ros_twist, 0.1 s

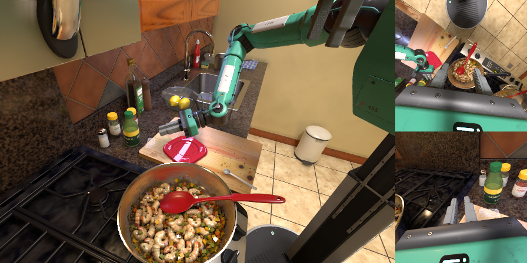R 541 -445 139, 93 -20 -30, -21 -98 -1, 15. L 321 -146 509, 0 1 -100, 36 93 0, 53. Camera 691 108 558, -38 -71 -59, -91 41 8

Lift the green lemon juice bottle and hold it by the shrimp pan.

right_twist: {linear: {x: 0.011, y: -0.055, z: -0.017}, angular: {x: 0.01, y: 0.04, z: -0.03}}
right_gripper: {position: 0.044}
left_twist: {linear: {x: 0.004, y: 0.002, z: -0.001}, angular: {x: 0.00, y: 0.00, z: 0.00}}
left_gripper: {position: 0.053}
